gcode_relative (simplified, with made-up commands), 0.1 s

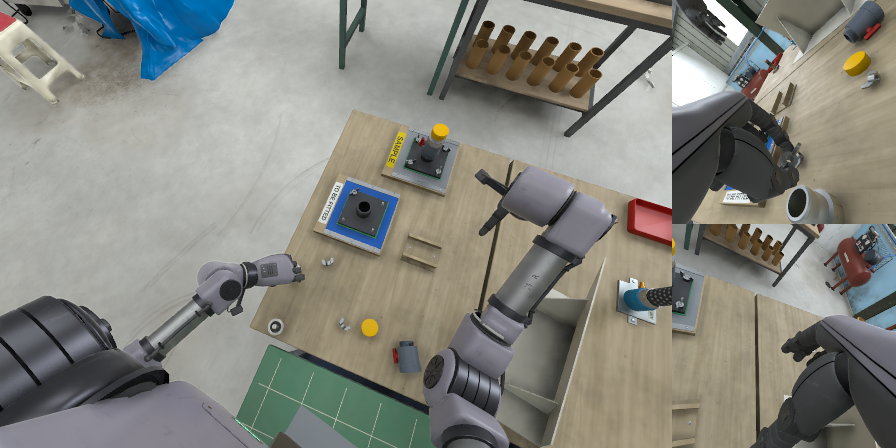R 621 -128 317, -13 -4 -99, 94 -33 -11, 96, tips 15 -12 123, 26 105 124, 5 106 125, -16 106 122, -40 102 103. L 276 225 93, 34 -9 -94, -61 73 -29, 3, tips 15 -37 124, 22 -66 125, 5 -44 67, -12 -42 59, -28 -39 53. Base. Camera 206 32 923, 30 21 -93, 57 -82 0

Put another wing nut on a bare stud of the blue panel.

T2 G91 G1 X10.2 Y0.6 Z0.7 A-2.7 B1.6 C2.2 S0.0
